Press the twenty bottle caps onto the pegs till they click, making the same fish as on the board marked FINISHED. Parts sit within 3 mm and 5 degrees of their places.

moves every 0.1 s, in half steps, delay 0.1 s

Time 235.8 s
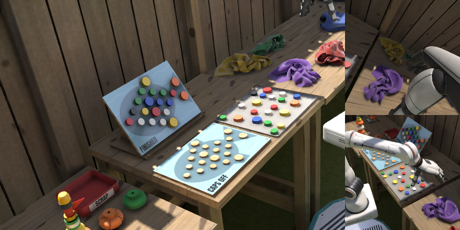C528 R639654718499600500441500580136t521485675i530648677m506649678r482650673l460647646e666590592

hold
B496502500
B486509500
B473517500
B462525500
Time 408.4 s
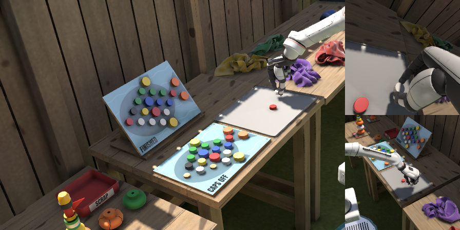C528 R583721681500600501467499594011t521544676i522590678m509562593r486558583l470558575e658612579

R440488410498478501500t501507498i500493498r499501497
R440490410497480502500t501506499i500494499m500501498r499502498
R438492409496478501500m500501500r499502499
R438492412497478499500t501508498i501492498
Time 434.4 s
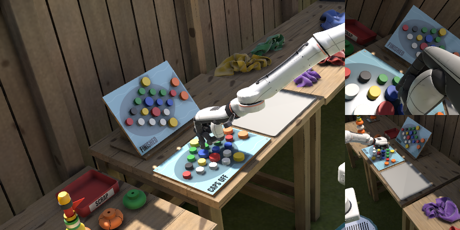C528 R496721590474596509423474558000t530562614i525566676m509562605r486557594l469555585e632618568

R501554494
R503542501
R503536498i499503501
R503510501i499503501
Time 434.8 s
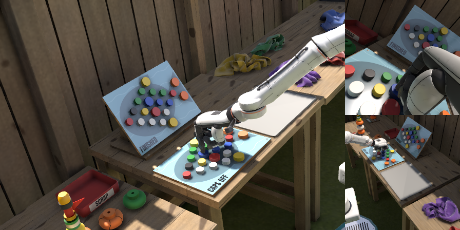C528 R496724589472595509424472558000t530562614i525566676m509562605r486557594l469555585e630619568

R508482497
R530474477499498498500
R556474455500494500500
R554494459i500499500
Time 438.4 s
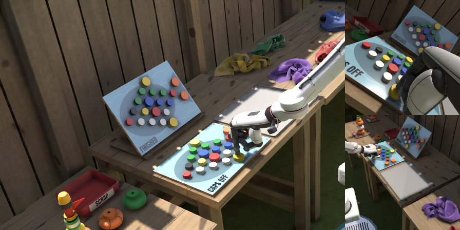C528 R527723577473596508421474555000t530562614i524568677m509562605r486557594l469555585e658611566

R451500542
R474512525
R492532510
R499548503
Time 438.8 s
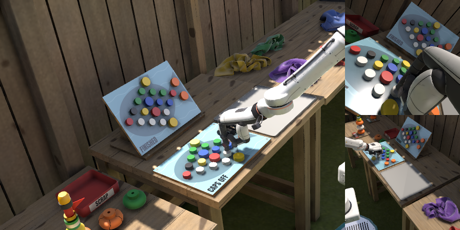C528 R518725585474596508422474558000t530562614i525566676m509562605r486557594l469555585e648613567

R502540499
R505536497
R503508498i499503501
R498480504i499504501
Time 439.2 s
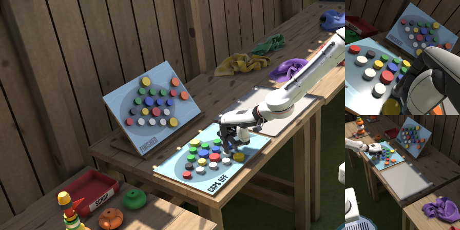C528 R518725585472596509423472558000t530562614i525566676m509562605r486557594l469555585e647613567

R470472527498504497500
R448476547499506498500i500502501
R453498544500504500500
R474512525i500502501
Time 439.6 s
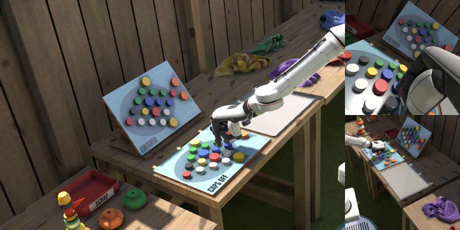C528 R510721591475596509424475560000t530562614i525567677m509562605r486557594l469555585e644614568

R491534508
R498550501
R504542499
R505536497
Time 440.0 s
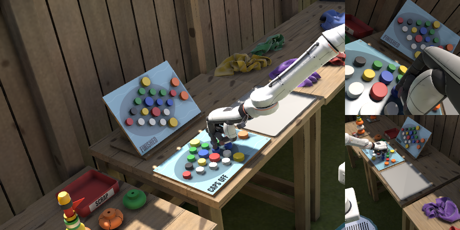C528 R508725594472596510425472560000t530562614i525566676m509562605r486557594l469555585e638616569

R506508498i499502501
R506480506498502494500i499502501
R510472539498508497500
R514476570498510501500
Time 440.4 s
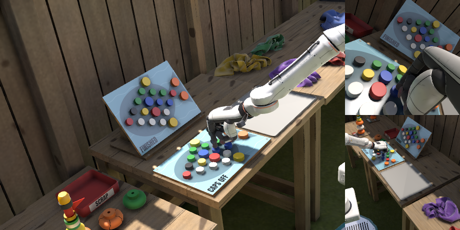C528 R508722597475596510426474562000t530562614i524568677m509562605r486557594l469555585e641615569

R516498564500508500500
R510512537i500501500
R505536514
R502552503
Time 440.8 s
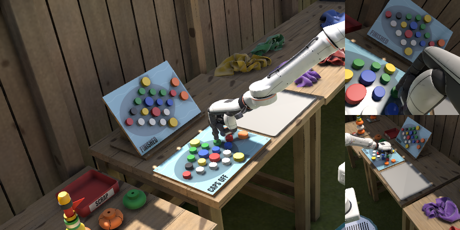C528 R510723606475596510428474564000t530562614i525566676m509562605r486557594l469555585e641615571

R502540499
R503534498i499503501
R503508498i500502501
R508480494i499504501
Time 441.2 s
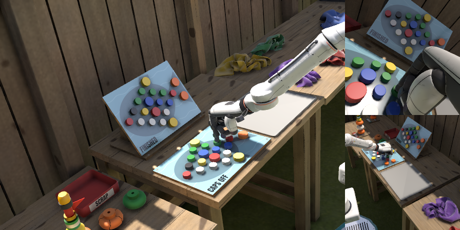C528 R510725606474596511428473564000t530562614i525565676m509562605r486557594l469555585e639615571

R534472475499496498500i499504501
R557474452500494500500
R553496457500496500500i500503501
R529514475
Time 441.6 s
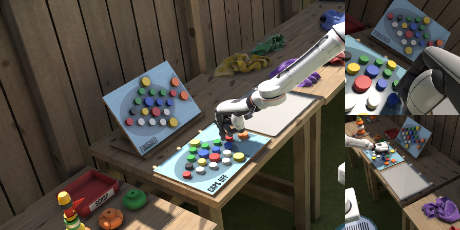C528 R519721599474596510427473563000t530562614i525566676m509562605r486557594l469555585e650613569

R513540491
R505554497i499502501
R503540501
R504536499
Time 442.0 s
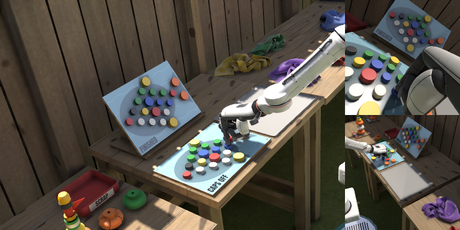C528 R520725598472595510427472562000t530562614i525565676m509562605r486557594l469555585e648613569

R504510499i499504501
R504482507
R509474542501506497500i500501500
R515476572500512500500
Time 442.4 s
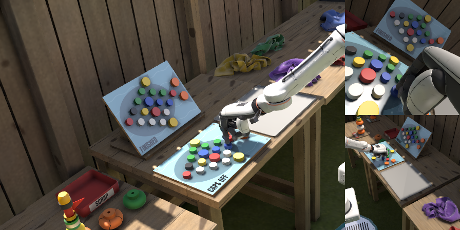C528 R520723599474596510427474563000t530562614i524569677m509562605r486557594l469555585e650613569

R514496563i500498500
R507512536500504500500i500499500
R505536514
R502550503
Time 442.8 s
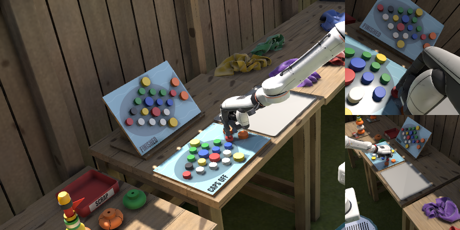C528 R522725610475596511430474567000t530562614i525567677m509562605r486557594l469555585e649613571

R504542499
R505542497
Ri500502501
hold
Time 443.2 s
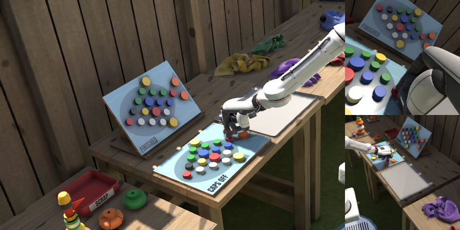C528 R522725611473595512431472567000t530562614i525566676m509562605r486557594l469555585e648613571

R503536498i499503501
R503508501i499504501
R503482508
R502472547498506497500
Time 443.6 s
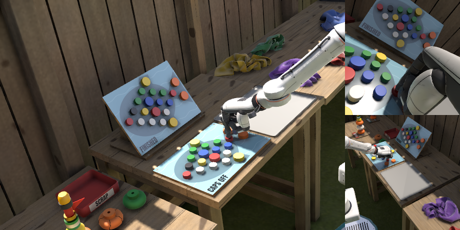C528 R523724611475596512430474567000t530562614i525566676m509562605r486557594l469555585e649613571

R504474582500512500500
R503494573500510500500i500503501
R502512539i500502501
R503534515
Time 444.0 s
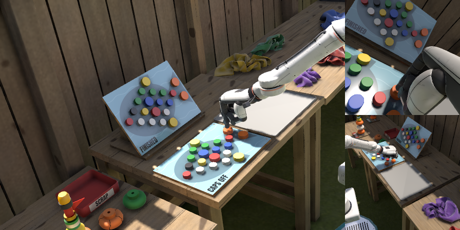C528 R523722624476596512434475571000t530562614i525567676m509562605r486557594l469555585e647613573

R502550503
R503542498
R504536495
R503510498i499504501
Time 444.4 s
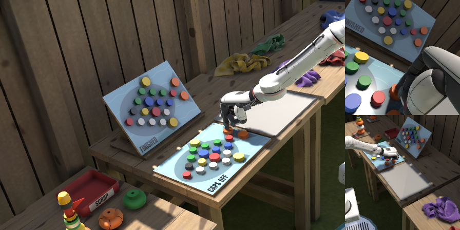C528 R523724625474596514435472571000t530562614i525566676m509562605r486557594l469555585e646614574

R507482496
R525474480499498498500
R546474461500496500500i500499500
R558490454500496500500i500498500
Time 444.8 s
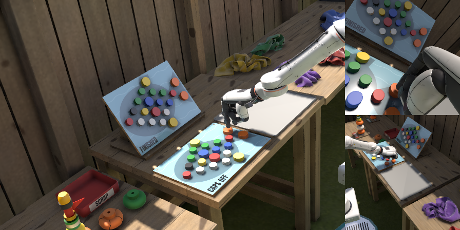C528 R526721622475596513434474570000t530562614i524569677m509562605r486557594l469555585e650613572

R555498456499496498500i500499500
R543506466
R527516479
R512540489
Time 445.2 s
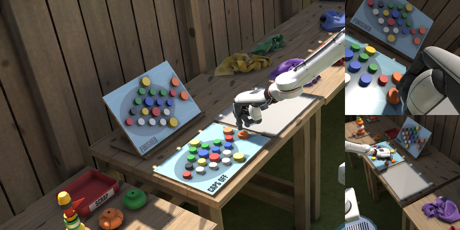C528 R537722613475596513433474569000t530562614i524569677m509562605r486557594l469555585e661611569

R505554497
R502542499i500499500
hold
hold
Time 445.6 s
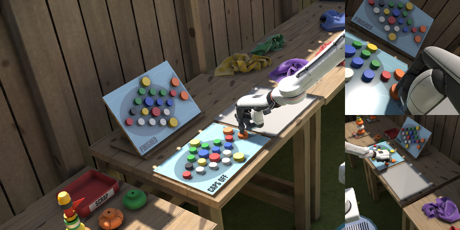C528 R537725613473595513433472569000t530562614i525567677m509562605r486557594l469555585e659611569

Ri500502501
R503534498
R503504498
R504470502
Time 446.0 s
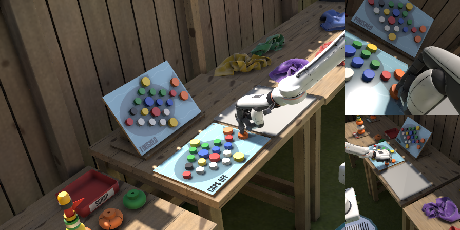C528 R537724613474596513433472569000t530562614i524569677m509562605r486557594l469555585e660611569

R511442512499504498500i500498499
R523428523500510500500
R539434536500516500500
R550438549499518498500i500499500
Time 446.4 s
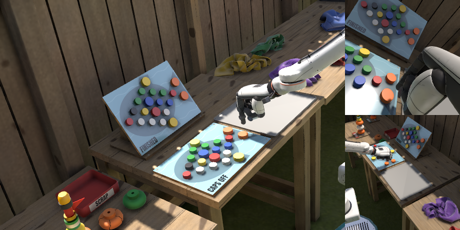C528 R540713616476596514436474572000t530562614i524568677m509562605r486557594l469555585e667611567

R559446559499518498500i500498500
R564456566500518500500i500499500
R568468568502518499500
R569476569502520499500i500501500
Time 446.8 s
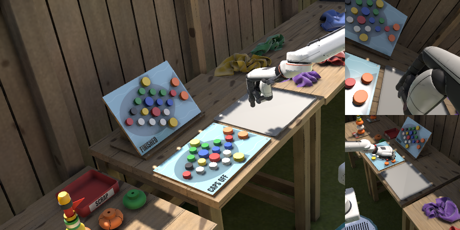C528 R553703629477596516446474580000t530562614i525567677m509562605r486557594l469555585e678611564

R571486570502520499500
R569494569502518499500
R559498559502516499500
R545502545502512499500i499502501
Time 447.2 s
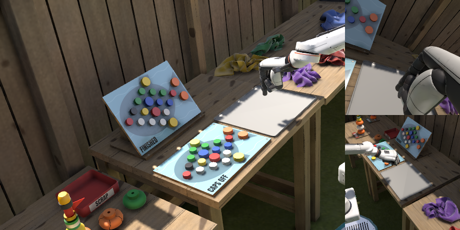C528 R567700644480596519457474587000t530562614i525565676m509562605r486557594l469555585e684612559

R526502524502508499500
R508502509
R501500502i500502501
hold
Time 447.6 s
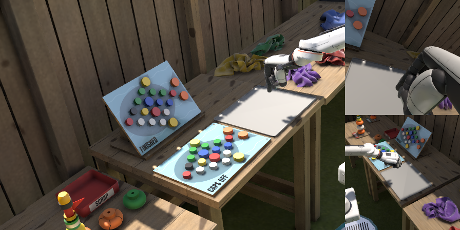C528 R571701648481596520461474588000t530562614i525567677m509562605r486557594l469555585e684613557

hold
Rt499501511i499513504m500500506r500500501
Rt497489541i498531506m499503528r500498518l500498508
Rt494455561i498563504m497532559r498514554l500501538
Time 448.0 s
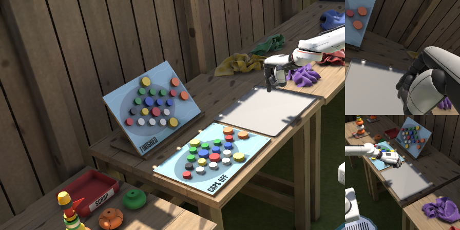C528 R571701648481596520461474588000t530563620i524573678m509561609r486557595l469555585e684613558

Rt493429549i503568498m497576564r496566576l495535566
Rt495437522i506550495m498573542r496590558l490583555
Rt498463500i503520496m500548513r499567525l490584524
Rt499485497i504508498m500524500r501530500l497552498
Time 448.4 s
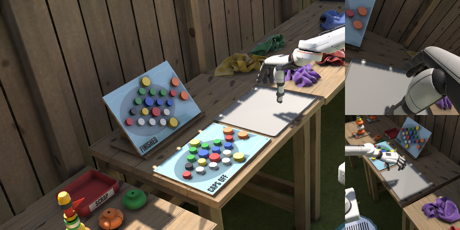C528 R571701648481596520461474588128t522491677i528645678m505636679r482636675l460625655e684613558

Ri502504499r500514497l501519493
Rl502507497
Rl501507496
Rr500502500
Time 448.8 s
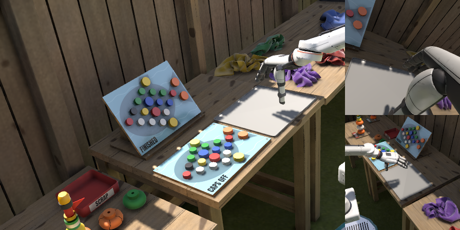C528 R571701648481596520461474588136t521484675i530648677m505649678r482649672l460644648e684613558

hold
hold
hold
hold
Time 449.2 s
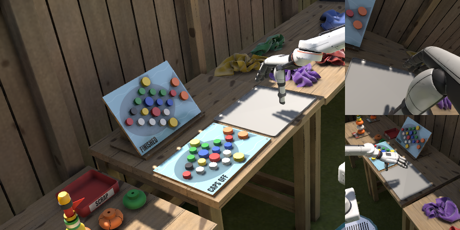C528 R571701648481596520461474588136t521484675i530648677m505649678r482650673l461643648e684613558

hold
hold
hold
hold
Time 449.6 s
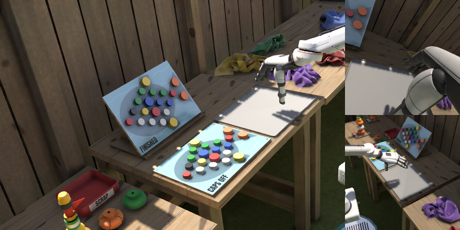C528 R571701648481596520461474588136t521484675i530648677m505649678r482650673l461643648e684613558

done
